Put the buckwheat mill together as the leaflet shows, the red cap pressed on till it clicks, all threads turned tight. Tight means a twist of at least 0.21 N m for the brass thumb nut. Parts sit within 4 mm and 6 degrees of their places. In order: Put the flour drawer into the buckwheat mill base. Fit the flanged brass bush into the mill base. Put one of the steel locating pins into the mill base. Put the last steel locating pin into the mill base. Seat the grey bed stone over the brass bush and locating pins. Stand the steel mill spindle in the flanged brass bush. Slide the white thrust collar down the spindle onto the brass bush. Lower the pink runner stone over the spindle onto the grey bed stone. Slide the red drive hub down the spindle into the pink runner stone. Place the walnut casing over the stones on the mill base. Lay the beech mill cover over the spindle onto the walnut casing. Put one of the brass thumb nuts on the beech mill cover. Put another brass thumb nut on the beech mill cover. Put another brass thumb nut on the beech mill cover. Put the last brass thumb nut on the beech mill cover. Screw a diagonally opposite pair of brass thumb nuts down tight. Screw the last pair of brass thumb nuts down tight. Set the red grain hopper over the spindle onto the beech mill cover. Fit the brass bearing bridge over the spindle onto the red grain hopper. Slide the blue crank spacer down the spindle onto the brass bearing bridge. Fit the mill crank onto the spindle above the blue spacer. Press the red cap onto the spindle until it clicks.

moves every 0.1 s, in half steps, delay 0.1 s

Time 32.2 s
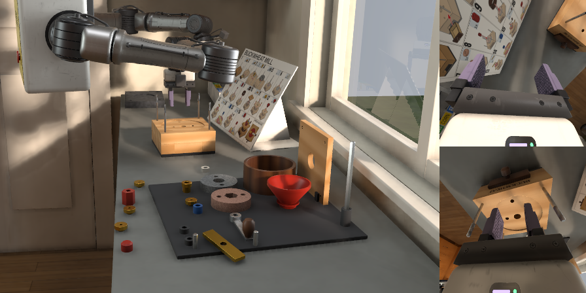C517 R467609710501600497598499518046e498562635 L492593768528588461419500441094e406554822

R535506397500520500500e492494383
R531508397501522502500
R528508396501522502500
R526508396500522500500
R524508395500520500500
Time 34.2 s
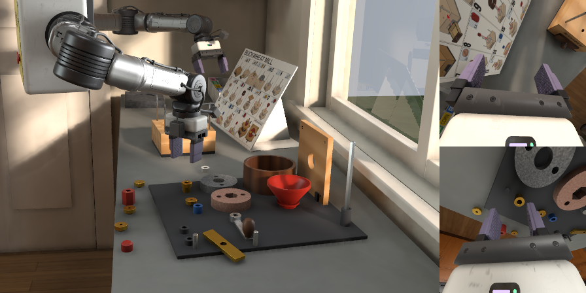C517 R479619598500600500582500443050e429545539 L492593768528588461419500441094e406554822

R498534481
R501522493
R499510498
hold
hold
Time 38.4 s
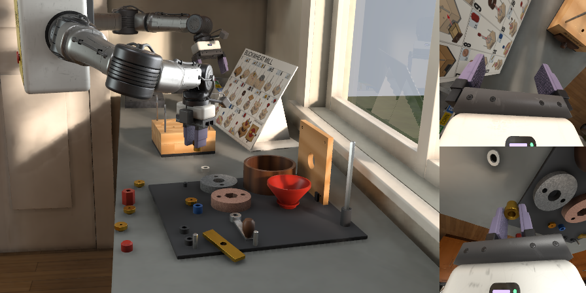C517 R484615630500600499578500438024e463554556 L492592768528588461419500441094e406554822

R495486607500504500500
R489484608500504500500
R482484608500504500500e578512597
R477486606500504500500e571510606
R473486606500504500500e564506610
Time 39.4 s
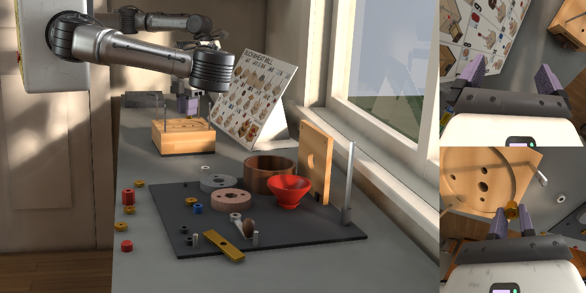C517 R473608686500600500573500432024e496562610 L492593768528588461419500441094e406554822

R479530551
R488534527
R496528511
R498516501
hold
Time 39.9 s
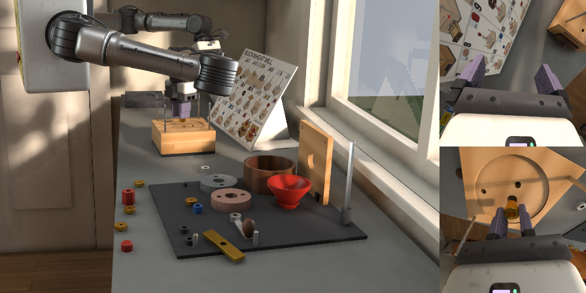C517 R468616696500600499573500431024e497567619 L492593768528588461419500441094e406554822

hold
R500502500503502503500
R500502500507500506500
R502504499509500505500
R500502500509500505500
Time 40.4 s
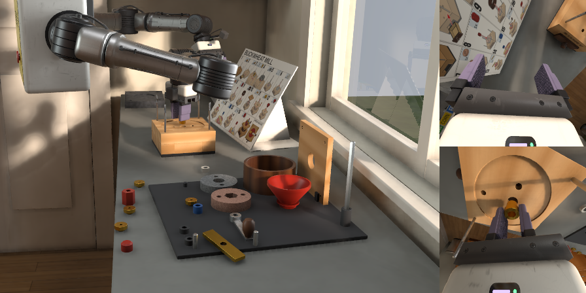C517 R469616696497600503572504431024e496568616 L492593768528588461419500441094e406554822

R500504500507500506500
R500504500507500506500
R500506500507500506500
R502508499508500508500
R502510499e498500490
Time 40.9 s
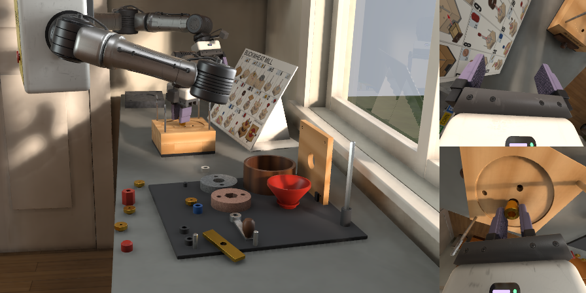C517 R469618696492599510572513432024e495570612 L492593768528588461419500441094e406554822

R502508499
R502504499
R503502497
R503502497497500497500
R502502499492500492500
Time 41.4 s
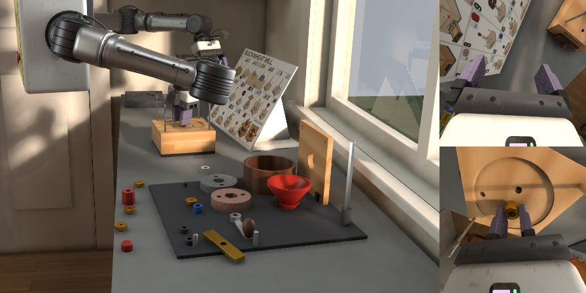C517 R469619695491599510572513432024e495570611 L492593768528588461419500441094e406554822

R503500501488500488500
R501502502487500486500
R501504502491500489500
R500506500493500494500
R500514500
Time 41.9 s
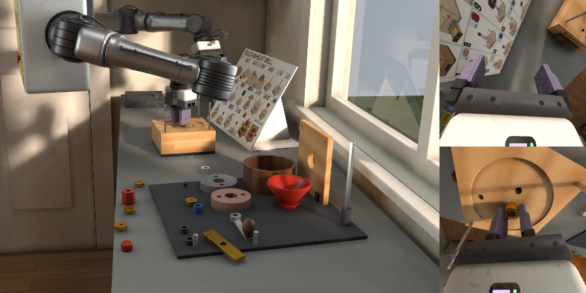C517 R469620695500600501573501431024e496569618 L492593768528588461419500441094e406554822

R500518500
R500514500
hold
hold
R500502500500500500512
hold
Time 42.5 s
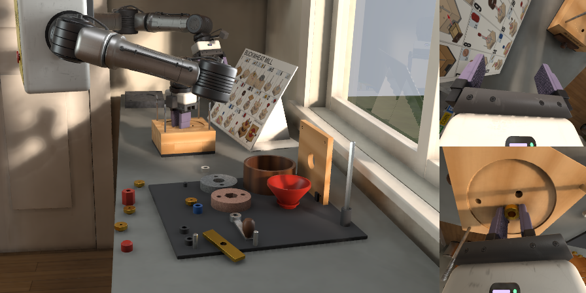C517 R469622696500600501573500431024e496570618 L492593768528588461419500441094e406554822

hold
hold
R496498502
R498480501
R499460498502500499497
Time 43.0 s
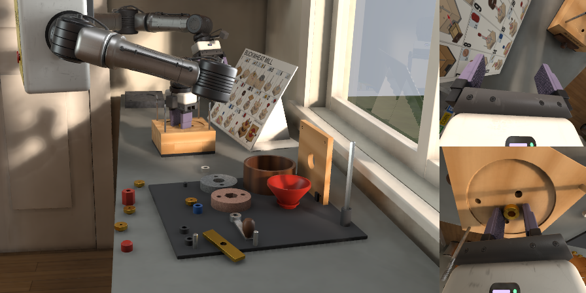C517 R468621696500600501573500431036e496570618 L492593768528588461419500441094e406554822

R506454489502498499500
R508460474500494500500
R517472444498490501500
R526482414498484501500
R531488397500480500500
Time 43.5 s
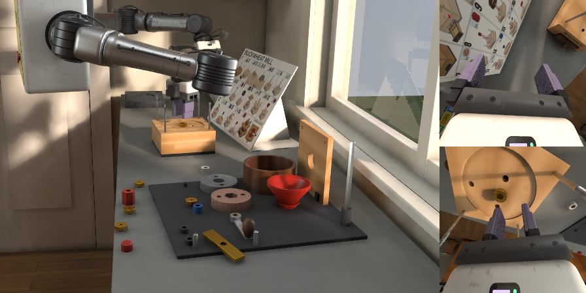C517 R472612685500600501577500437033e495563605 L492593768528588461419500441094e406554822

R531490392500480500500
R532494394500480500500e451472379
R532496394500478500500e442472388
R534498393498478501500e434476391
R533498391498480501500e427478399
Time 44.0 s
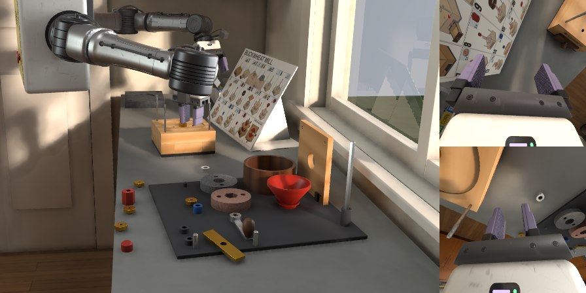C517 R481610656500600501588500453033e481557574 L492593768528588461419500441094e406554822

R534498393499480498500
R532498394499480498500
R531498392500478500500
R534496393500478500500
R534496393498480501500
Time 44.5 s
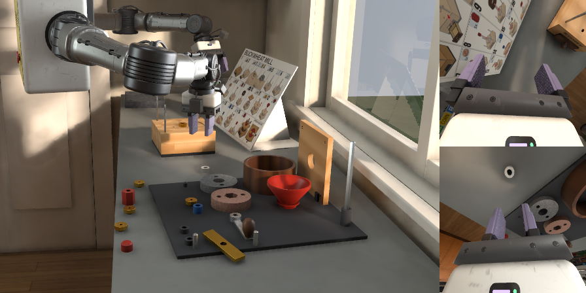C517 R489609627500600501596500471033e458552552 L492593768528588461419500441094e406554822

R532498394498480501500
R532498394499478498500
R534498393499478498500
R533496391500480500500
R534496393500480500500
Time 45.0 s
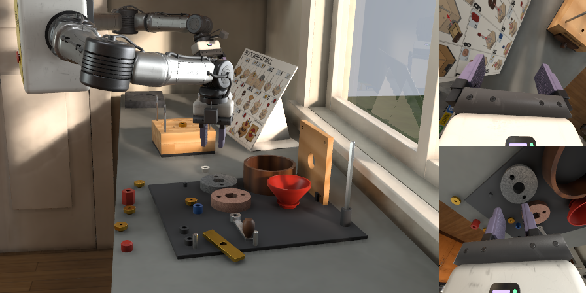C517 R498609599500600501599500489033e440548542 L492593768528588461419500441094e406554822

R534498393499478498500
R534498393497478499500e468498486
R532496394498478501500e476500491
R532496394500480500500e483502492
R534496393499480498500
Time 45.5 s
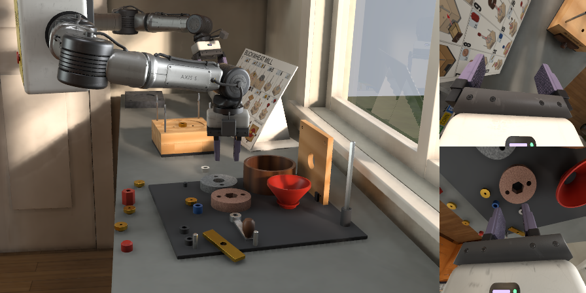C517 R506608570499600501600500509033e432547539 L492592768528588461419500441094e406554822

R534498393497478499500
R534500393497478499500
R534502393499478498500
R534508393499480498500
R534518398500480500500
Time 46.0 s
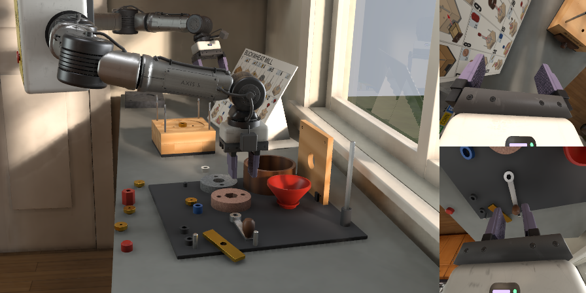C517 R514608545500600501597500526033e433546539 L492593768528588461419500441094e406554822

R530532406498480501500
R527544418497482499500
R520552441497488499500
R512556464497494499500
R508548483
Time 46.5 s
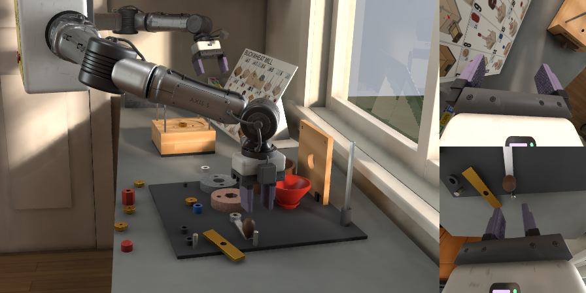C517 R520618523500600500592500539033e443549543 L492593768528588461419500441094e406554822

R504534494500498500500
R502518499
hold
hold
hold
R501520502
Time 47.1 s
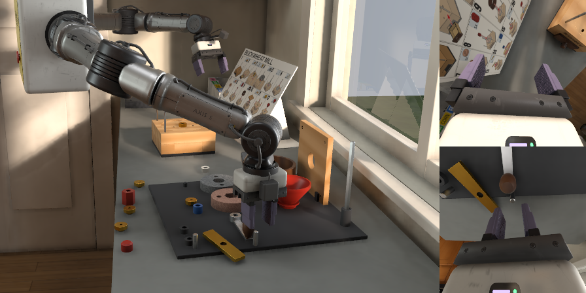C517 R521624522500600500591500541033e447551545 L492593768528588461419500441094e406554822

R503538503
R503542503
R501532502
R500516500
hold
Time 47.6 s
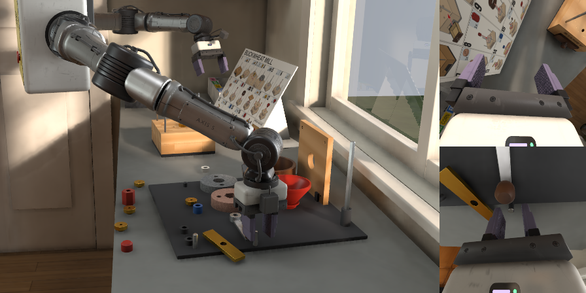C517 R521632522500600500591500541033e450554547 L492593768528588461419500441094e406554822

hold
R500500500499500498467
hold
hold
hold
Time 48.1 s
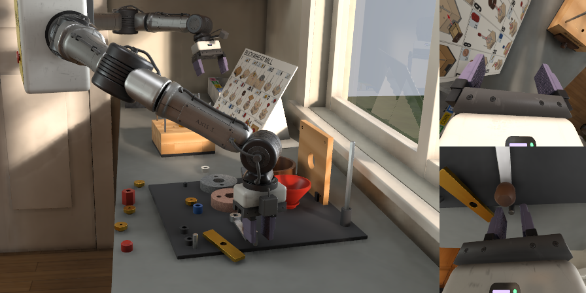C517 R521632522501600500591499540019e450554547 L492593768528588461419500441094e406554822

hold
hold
hold
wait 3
R500478500
R501452502
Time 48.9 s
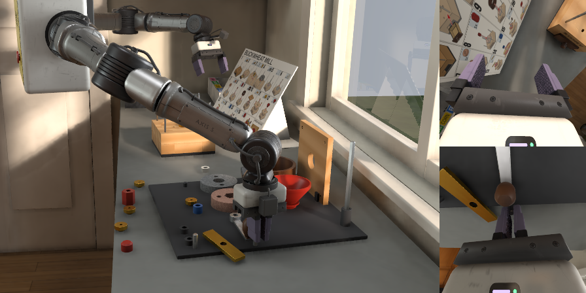C517 R521632522500600500591500541008e449553547 L492593768528588461419500441094e406554822

R501424506501502502500
R498408516501504502500
R494404536500508500500
R488412556500512500500
R483434580501518502500
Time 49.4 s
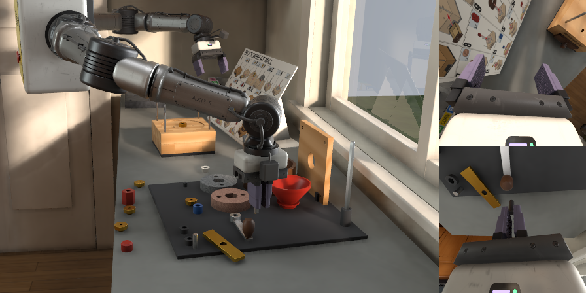C517 R520610527501600500593500537008e440547542 L492593768528588461419500441094e406554822

R482456598501522502500e471498489 Le499500498
R480480609503524501500e479502492
R480496614502526499500e488502497
R478506613501526502500
R476508613501526502500
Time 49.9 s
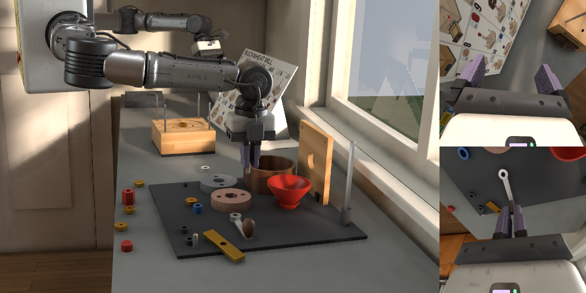C517 R516602554501600499599499517008e435547540 L492593768528588461419500441094e406554822

R474508614503526501500
R473508612502526499500
R471508613503526501500
R471508611503526501500
R468508610501526502500
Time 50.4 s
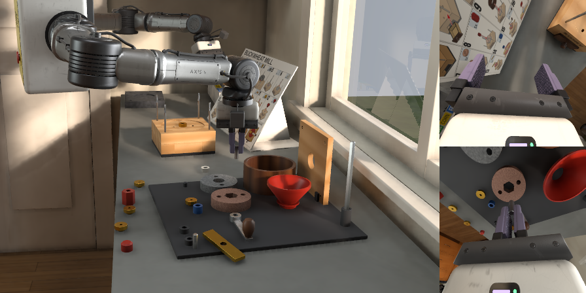C517 R509604583501600500600499493008e439547542 L492593768528588461419500441094e406554822

R466508611501526502500
R463508610500526500500
R463506608502524499500
R462506607503524501500e559510531
R460508607501526502500e565508537
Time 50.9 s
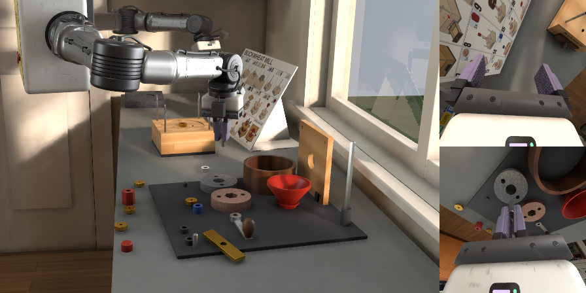C517 R500606612501600500595499470008e452550548 L492593768528588461419500441094e406554822

R459506606500526500500e569508546
R458506604500526500500e571510552
R456506603501526502500
R456506603501526502500
R454506603502526499500
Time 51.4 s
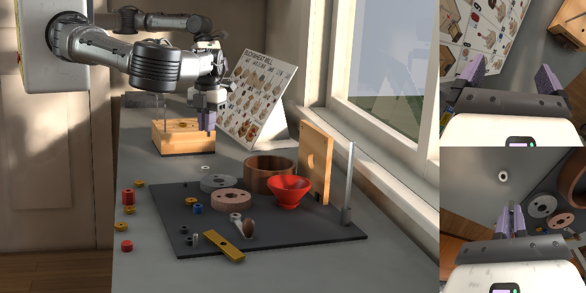C517 R489607639500600499586499448008e471553563 L492593768528588461419500441094e406554822

R451506602502526499500
R449506601500526500500
R449506601500526500500e567518608
R448506600500526500500e560516616
R447506598501526502500e550520618
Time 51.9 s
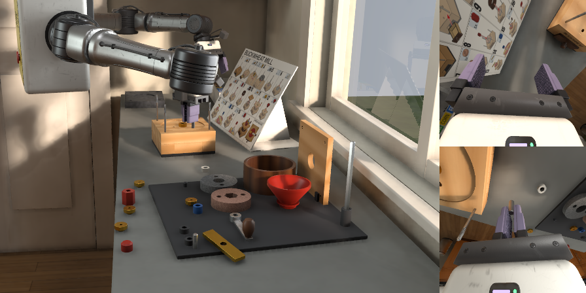C517 R476609666501600499571499430008e490558589 L492593768528588461419500441094e406554822

R447510593501524502500e539524618
R449510588502522499500
R459512575502518499500
R468514560500516500500
R476518539500512500500
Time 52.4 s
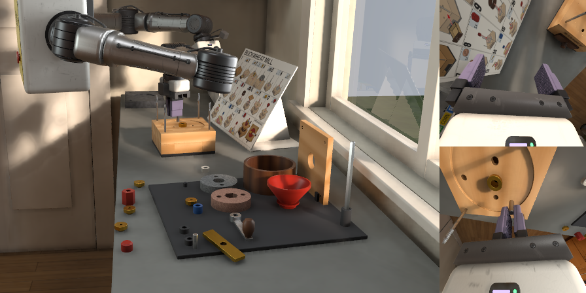C517 R463612689501600499556499417008e497565617 L492593768528588461419500441094e406554822

R486518524
R493512510
hold
hold
hold
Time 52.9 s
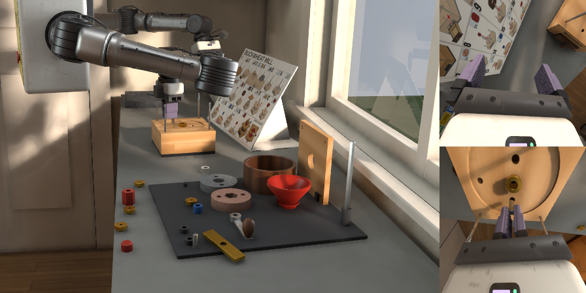C517 R460615694501600499552499415008e497567621 L492593768528588461419500441094e406554822

R502502499
R501506497501500502500
R501510497
R499512498
R500510500
R500510500
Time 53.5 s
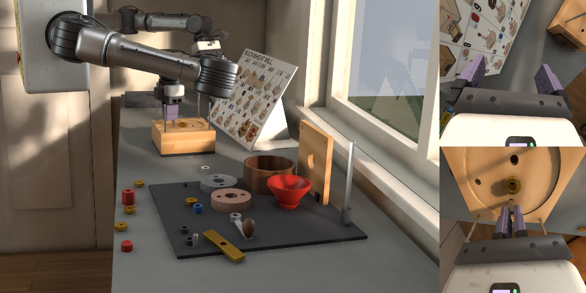C517 R460617693500600500553500415008e496569620 L492593768528588461419500441094e406554822

R500512500
R500516500
R500514500
R500510500
R500506500
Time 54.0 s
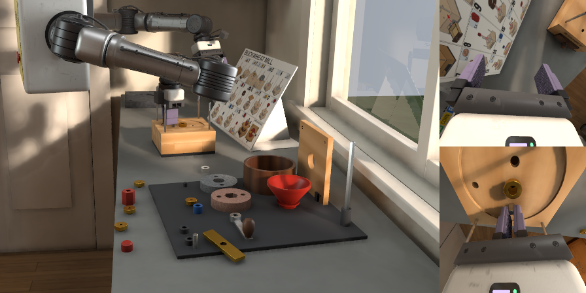C517 R460620693500600500552500415008e496571620 L492593768528588461419500441094e406554822

hold
hold
R500500500500500500510
hold
hold
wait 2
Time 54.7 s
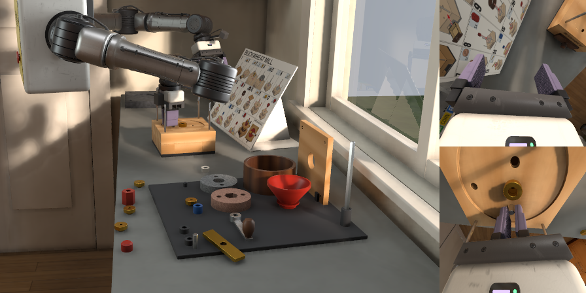C517 R460620693500600500552500415018e496571620 L492593768528588461419500441094e406554822

hold
R500496500
R500478500
R503456497500500500515
R513442479
R523440459
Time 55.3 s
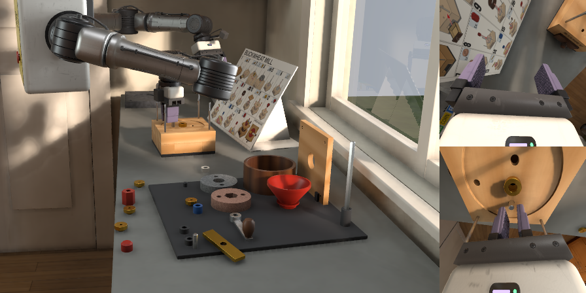C517 R461614693500600500553500415018e497566618 L492593768528588461419500441094e406554822

R537456431
R549478413500498500500e478466387
R554494404
R555504401498496501500
R552508400
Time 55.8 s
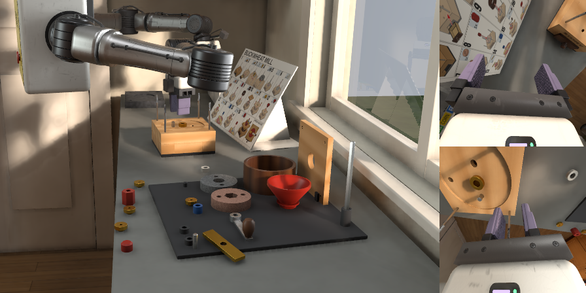C517 R472607672500600500553500415033e490559589 L492593768528588461419500441094e406554822

R550510399500498500500
R547510398
R544510397499498498500
R542510396
R540510397500498500500
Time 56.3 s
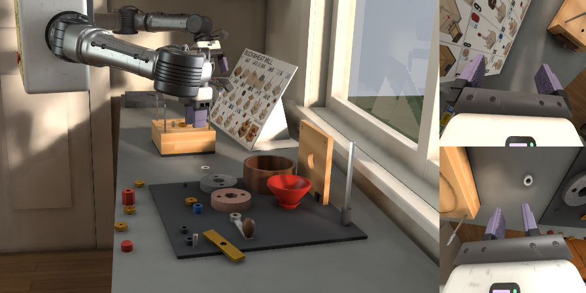C517 R485609645500600500555500417033e471555562 L492593768528588461419500441094e406554822

R536510394500498500500
R531510392500496500500
R527510392
R524510391
R521510390499498498500
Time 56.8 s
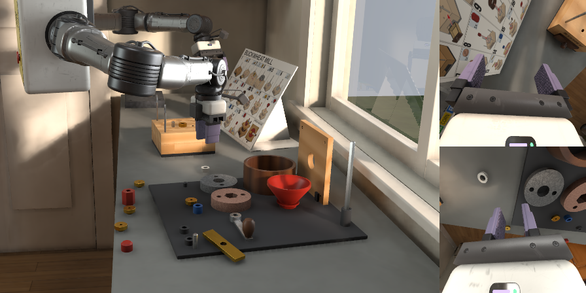C517 R493612617500600500557500418033e450551547 L492593768528588461419500441094e406554822

R519510389
R514510389500498500500
R511510390500498500500
R506508390498498501500e441490480 Le499500498
R503508389498496501500
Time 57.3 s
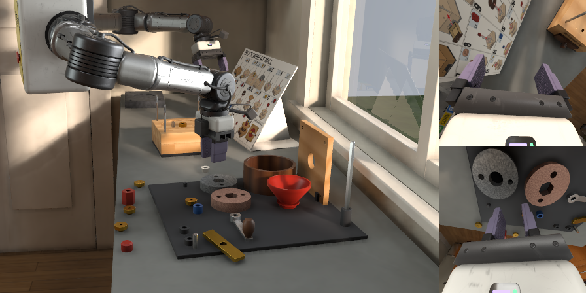C517 R497615587500600500559500419033e433546539 L492593768528588461419500441094e406554822

R502510390
R496512388
R492510388499498498500
R490508388
R488510389500498500500e464498494
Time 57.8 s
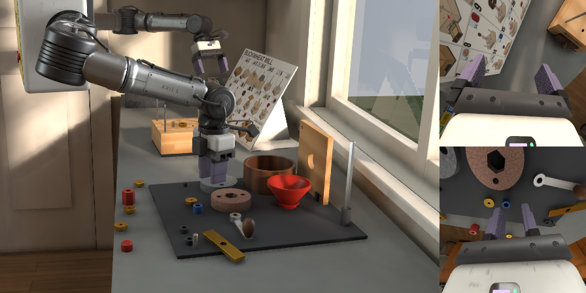C517 R496617558500600500561500421033e421543537 L492593768528588461419500441094e406554822

R486510390500498500500
R484512395
R485512402498498501500
R487514416
R490516432499498498500
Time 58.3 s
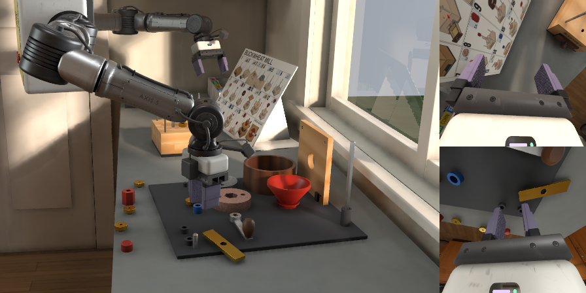C517 R492620530499600500562501422033e417543536 L492593768528588461419500441094e406554822

R493518455
R495518474
R500512489498500501500
hold
hold
